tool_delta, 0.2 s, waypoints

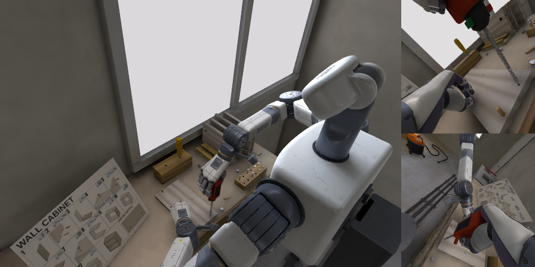R 79 827 666, -2 100 -1, -73 -2 -68, 36, tips 15 23 124, 21 73 125, 4 74 125, -12 69 121, -28 71 109. L -39 997 669, -10 90 42, 21 43 -88, 1, tips 15 -40 124, 24 -56 125, 6 -56 125, -10 -41 66, -21 -39 59. Base. Camera 1031, 2 64 77, 100 -4 0

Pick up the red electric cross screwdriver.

R499501501500500500485t504534488i500484497m501487496r499500500l500500500 L499505508499500500519t498519503m500500500r500500499l500500500 B500500500
